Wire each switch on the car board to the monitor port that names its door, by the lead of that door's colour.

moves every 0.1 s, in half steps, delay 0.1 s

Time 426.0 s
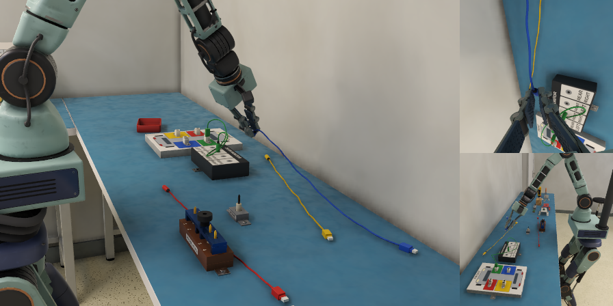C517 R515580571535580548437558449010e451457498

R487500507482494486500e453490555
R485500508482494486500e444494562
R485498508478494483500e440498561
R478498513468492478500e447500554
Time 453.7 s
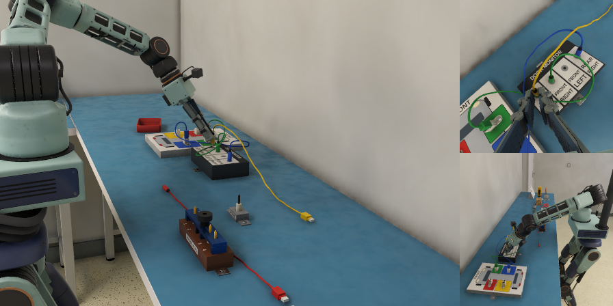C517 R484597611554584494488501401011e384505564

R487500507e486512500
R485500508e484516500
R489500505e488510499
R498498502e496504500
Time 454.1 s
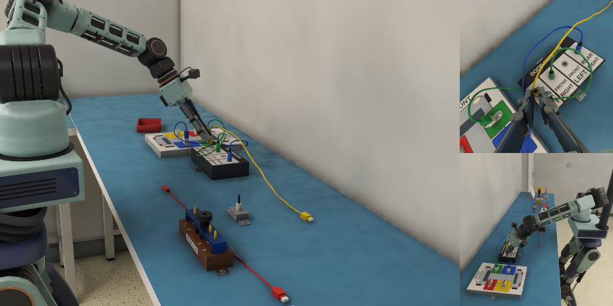C517 R482597612555584494488501401011e381508564

R508496497e504496500
R513498493e508494501
R513500492e508496501
R509500495e506498501
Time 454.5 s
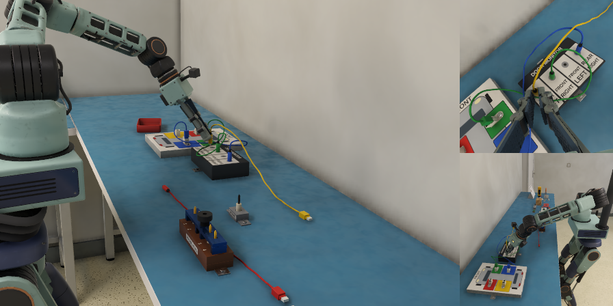C517 R483597612554584494488501401011e381508564

R504498498e504498500
hold
R500500500
hold
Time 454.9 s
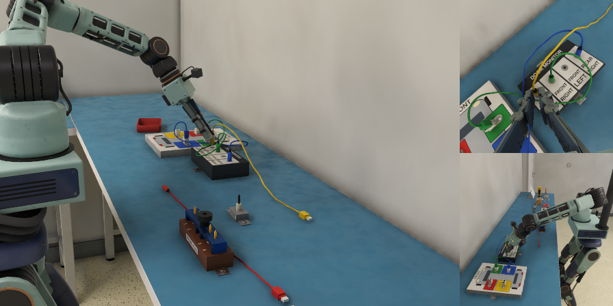C517 R484597611554584494488501401011e382508564

hold
R500502500500500498500
R502502500498500498500
R502504500
R500508500
R498516500
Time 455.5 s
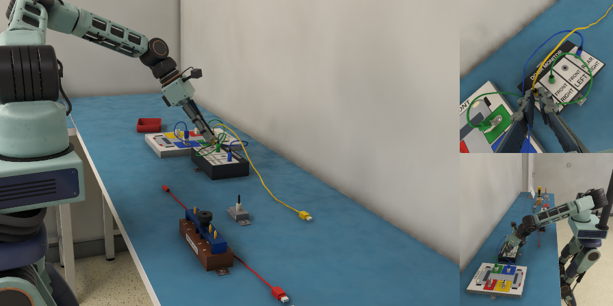C517 R485597611555583494488500401011e382509564

R500522500
R500524500
R500522500
R500518500
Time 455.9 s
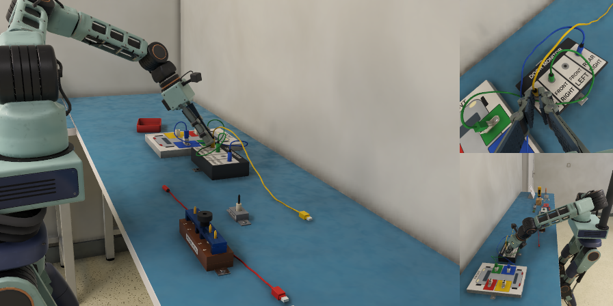C517 R484600611556583494488501401011e381511565

hold
hold
R500508500
R500500500
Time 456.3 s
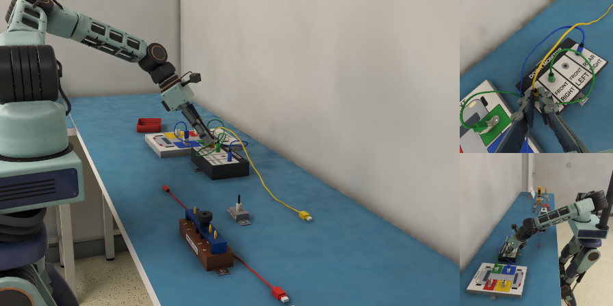C517 R484600611556582494488501401011e381511565

R500498500
hold
R500498500
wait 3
R500498500500500500516
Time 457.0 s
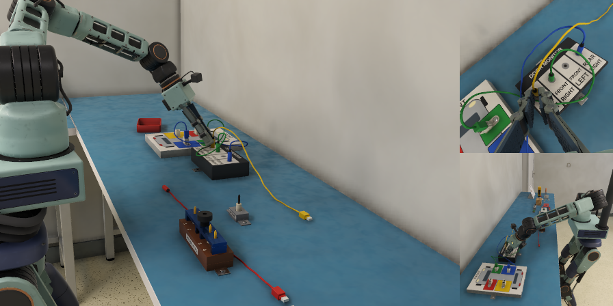C517 R484600611555583494488500401011e382510565

hold
hold
hold
hold
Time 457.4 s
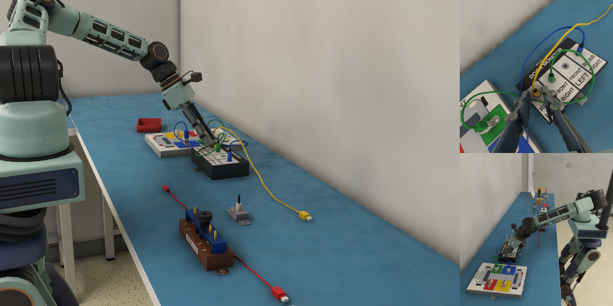C517 R484600611555583494488500401027e382510565

hold
R496494500
R488482503
R475462503
R463442504
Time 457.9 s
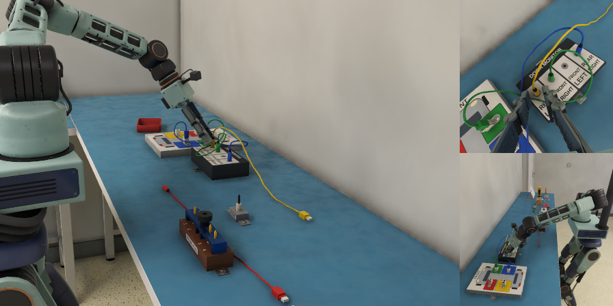C517 R483597611555583494488500401027e379508563

R461428503e467472476
R465424504e466484480
R475440505e476490485
R490474503
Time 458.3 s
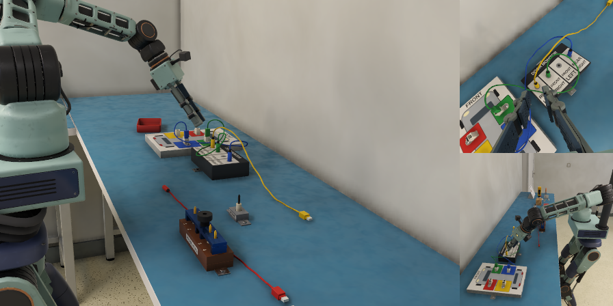C517 R475583612555583494488501401027e374503559

R500496500
hold
R500500500
R503500492508506501505
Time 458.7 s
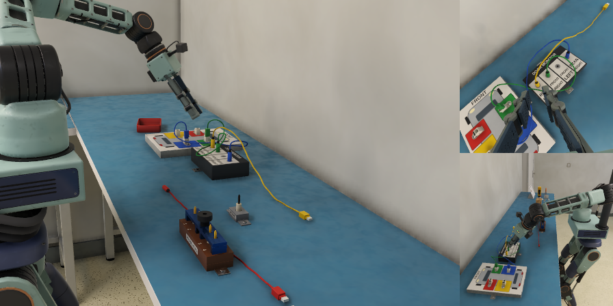C517 R474580612555583494488500401027e373503558

R511496477520516502500
R516492464534526504500
R520492454546534505500
R522494450554540504500
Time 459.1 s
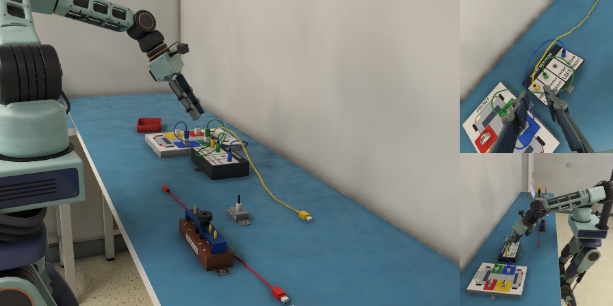C517 R477579606553585502473518405032e372495554

R522496448554544500500
R523498446553544496500
R523500444551546492500e487468470
R523500442550546490500e489476474
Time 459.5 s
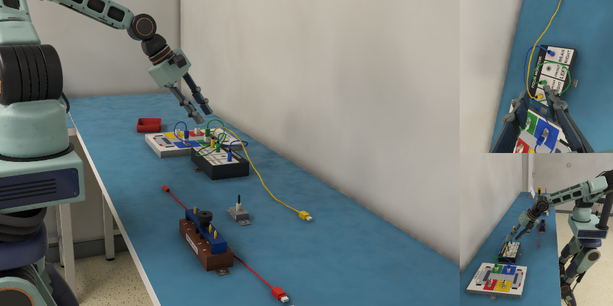C517 R481578597555582517449549429032e371487548

R523502442546546485500e501472476
R526506439542548483500e542440471
R526506439536546482500e576430473
R525504443537546480500
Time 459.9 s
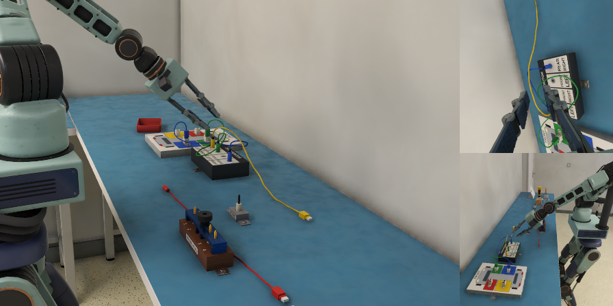C517 R486579584569568522437573473032e374477541

R525504445537546478500
R525506447535548478500
R529508445535552480500
R527508447537552480500
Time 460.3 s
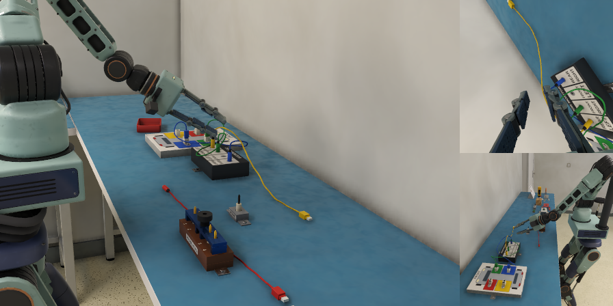C517 R492580571585552511447583516032e380476544

R526508449536552482500
R526508451536552482500
R526510453536552484500
R524510454536552484500
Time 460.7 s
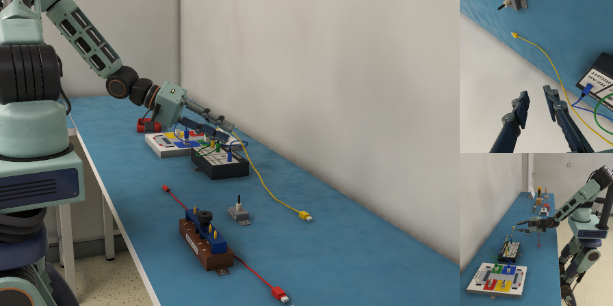C517 R498582560591540488473578556032e381486553

R523510456536552484500
R525510459536552484500
R525510459538550486500
R525510459538550486500
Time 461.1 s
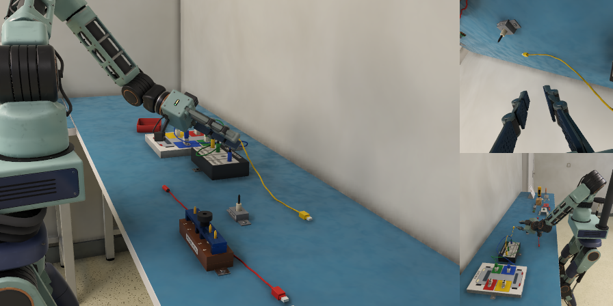C517 R504584551585536463509560580032e391491559

R525512459538552484500e557512515
R525514459538550484500e557510511
R525514459538550486500e562502505
R527516457538550486500
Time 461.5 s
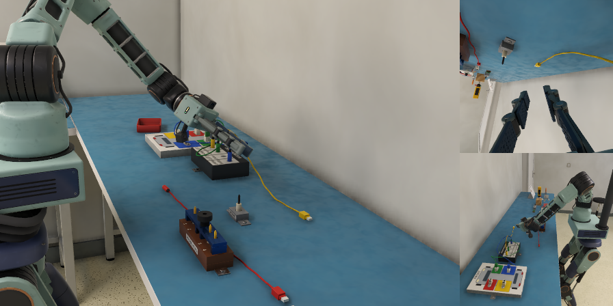C517 R510587540569543441552528581032e407493562

R527520457540550487500
R525522457538546488500
R523526458531540492500
R520530464521530496500
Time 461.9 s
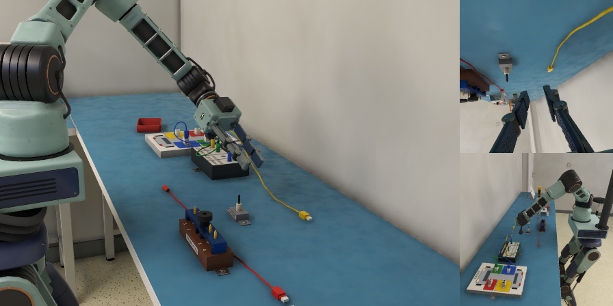C517 R516591532551554433578504563032e419492561

R517532472508518501500
R511528479
R505516491
hold
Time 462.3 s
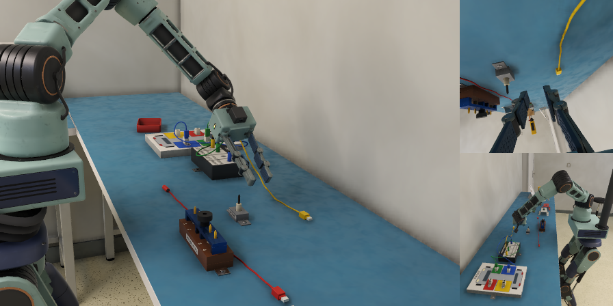C517 R520597526541560431587498550032e429495561

R500500500500500500500
hold
hold
R521504494
R548508488
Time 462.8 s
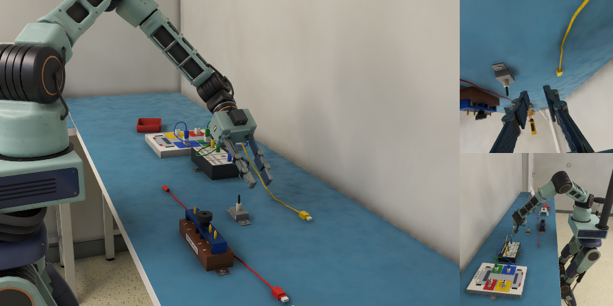C517 R520598525541560431586498550032e429495561

R568516484
R579524483
R579538481500498500500
R569550480
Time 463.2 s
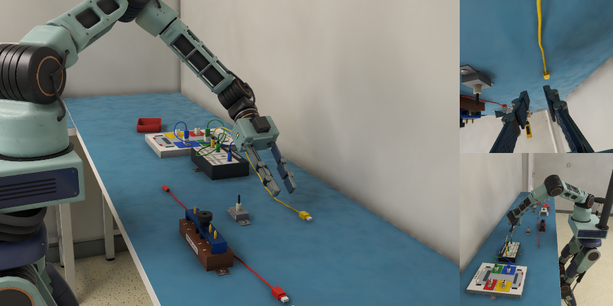C517 R536602522541560431587499550032e441501560

R544546483
R522534487
R509522491
R504514497e500514504
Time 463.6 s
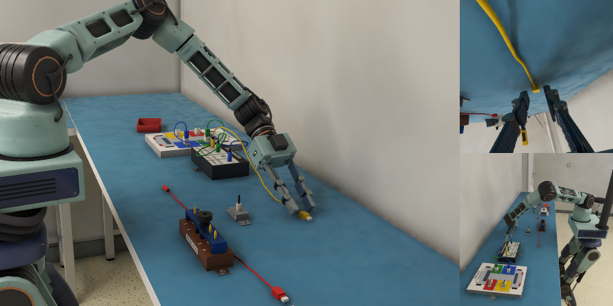C517 R544611518541560431587499550032e451511559

R502506500
hold
hold
R500502500500500500468
hold
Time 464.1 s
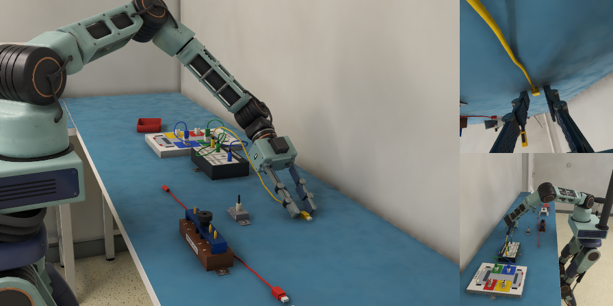C517 R545612518541560431586498550032e451513559

R500502500
hold
hold
hold
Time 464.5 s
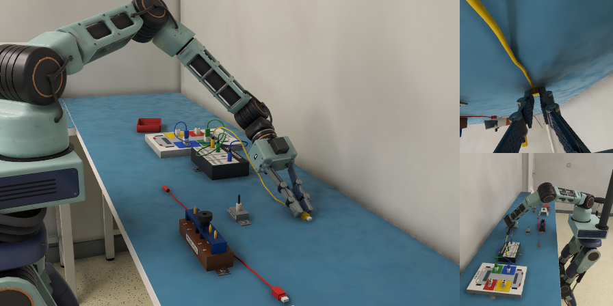C517 R544613518541560431586499550013e451513559

R500494500
R498480502
R495460507
R492442515
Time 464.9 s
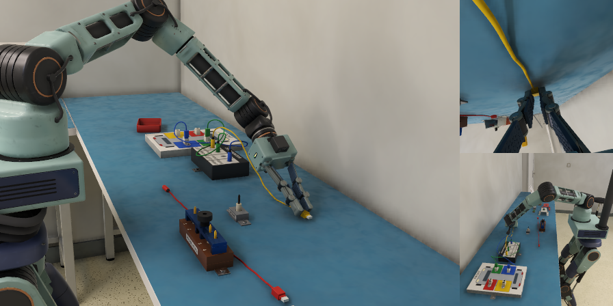C517 R544610518541560431586498551013e449509559

R492448513
R495474505
hold
hold
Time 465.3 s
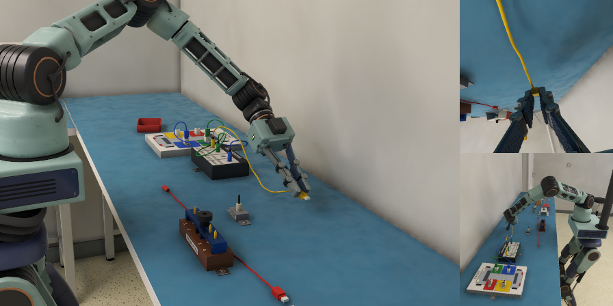C517 R543601520541560431586498551013e447504558

hold
R490484517504498497500
R475466537511494493500
R457450559521488490500
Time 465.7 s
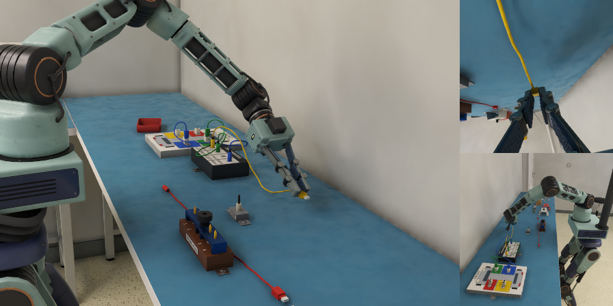C517 R542600522542560432586497551013e446503558

R445446572530486487500
R438446579536486486500e402416478
R438452581540486489500
R440460581543488493500
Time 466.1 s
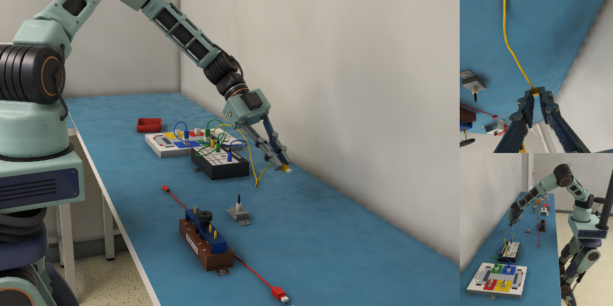C517 R530589537554568451579478557013e427485555

R442466582547488498500
R442470580548490502500
R442472582552492506500
R444476582551492508500
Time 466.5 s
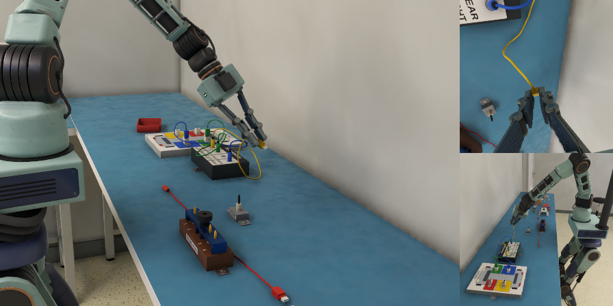C517 R517580555560578483573456552013e414468542

R444480584549492512500
R443484588548494516500
R443488592548494520500
R443492592542494523500
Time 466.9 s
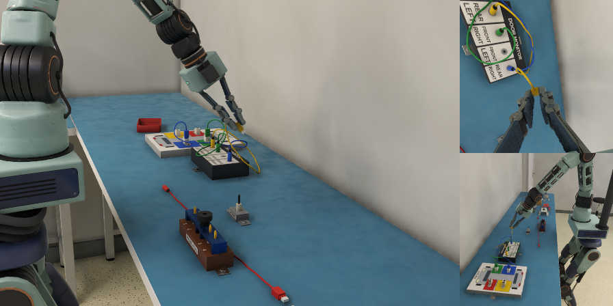C517 R504575573553583517575445537013e414457526

R447492590537494525500
R449496589533494526500e567496462
R451498587529492526500e572504472
R451504589525492527500e583514480
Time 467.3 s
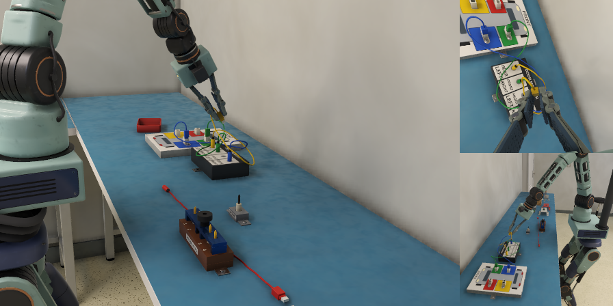C517 R490573595535583544584452524013e429454515

R448508596522492533500e594526487
R445510604520490535500e597538500
R447514606516488534500e589548517
R447520602510488533500
